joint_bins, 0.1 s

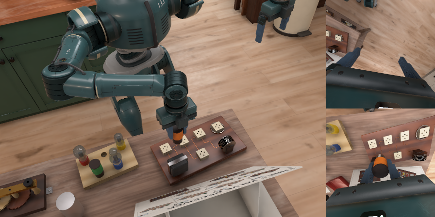R joints 105 32 -104 92 -77 86 -114, 489 -141 168, -1 -2 -100, 15 99 -2, 36. L joints 119 64 -95 103 -72 107 -139, 412 328 294, 0 0 -100, 0 100 0, 110. Torso joints 379. Base. Camera 922 -418 884, -57 31 -76, 55 83 -7

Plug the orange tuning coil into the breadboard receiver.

125 114 129 110 128 128 124 0 128 128 128 128 128 128 128 255 128 128 128 128
